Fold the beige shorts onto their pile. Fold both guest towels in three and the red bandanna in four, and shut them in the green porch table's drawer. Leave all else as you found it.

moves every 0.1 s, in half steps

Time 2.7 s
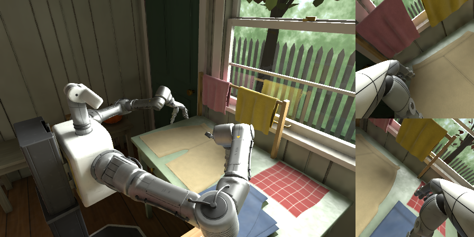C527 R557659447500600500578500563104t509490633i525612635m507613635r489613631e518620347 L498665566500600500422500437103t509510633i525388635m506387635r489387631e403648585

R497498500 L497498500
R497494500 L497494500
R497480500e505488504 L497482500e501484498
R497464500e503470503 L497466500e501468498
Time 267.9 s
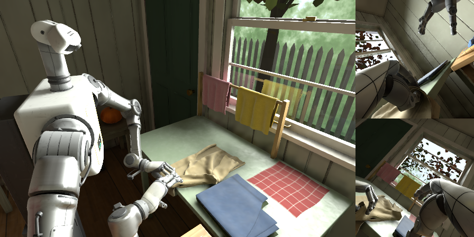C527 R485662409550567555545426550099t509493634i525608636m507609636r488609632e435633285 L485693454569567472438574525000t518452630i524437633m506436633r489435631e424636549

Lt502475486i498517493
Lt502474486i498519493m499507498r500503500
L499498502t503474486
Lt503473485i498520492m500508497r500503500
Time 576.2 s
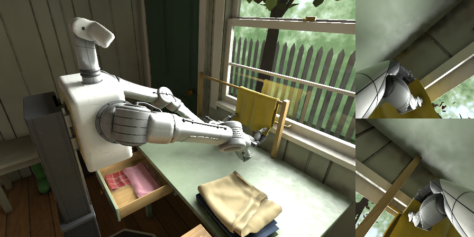C527 R620660518573453550539588526005t518543632i524563634m506565634r489563631e543610425 L591661564577453544459412477016t516465634i524433635m506433636r489432632e472614535

R498496499t501515494i499492497m500495498 L496498499t501492498i500504499m500503499r500507500
Rt501515495i499491497 L497498500t501484495i499509497m500505498
Rt500511496i499492498r500498500 Lt502481493i499511496m500506497
Rt500508497i499493498m500498500 Lt500488496i499507498m500504499
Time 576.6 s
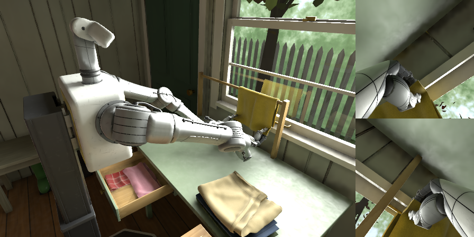C527 R621660518573453550539588526001t518546632i525563635m506562633r489561631e543610425 L591662564577453544459412477002t518456632i524438634m507437634r489439632e472614535

Rt500510496i499491497m500497500r500498500 Lt501487495i499508498m500504499
Rt501515494i498489496m500496499 Lt502476488i498514494m499507497r500501500
R498498499t502519491i498486495m500495498r500499500 Lt503471485i498518492m499509496r500502500
Rt503530484i497480491m499491496 Lt504468483i498519492m499510496
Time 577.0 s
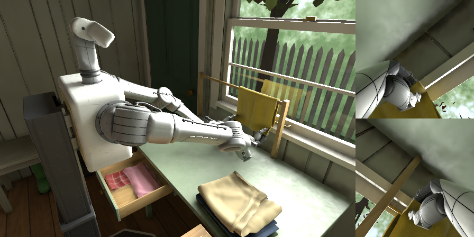C527 R621660518573453550539588526000t518546632i525562635m507561634r489559631e543610425 L591662564577453544459412477001t518455632i525439634m506438634r489441632e472614535

Rt504531483i497479491r500499500 L497498500t504468483
Rt504531482 Lt504468482i496520491m500512495r500501500
Rt503530483m500491496r500499500 Lt504467482i494521491r500502500
Rt503530483m500490496r500499500 Lt504467481i492520491m500513494
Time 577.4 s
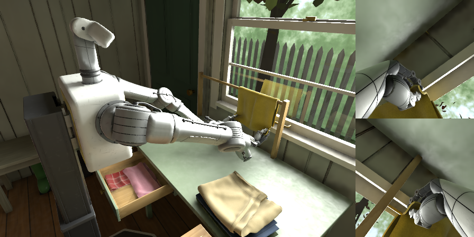C527 R621660518573453550539588526000t519549631i530560634m506561634r489558631e543610425 L591662564577453544459412477000t518454632i531441634m506438635r489442632e472614534

Rt503530484r500498500 Lt504466481i490518492r500502500
Rt503530483i491480491 Lt504466482i492520491m499512495r500502500
Rt503530483m500489495 Lt504467482i495523489
Rt503530483m500488495r500499500 Lt504467482i494524489m500512495
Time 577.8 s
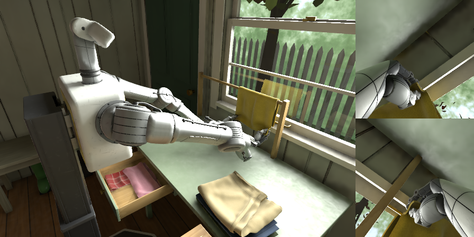C527 R621660518573453550539588526000t519550631i532558634m507561634r489557631e543610425 L591662564577453544459412477000t518452632i526437636m505440635r489444632e472614534

Rt503530483i489482492r500499500 Lt504467481r500501500
Rt503530483 Lt504467481i495526488m500512494
Rt504530482m499487494r500498500 Lt504467481r500501500
Rt504531482i489481491 Lt504467481m499512494
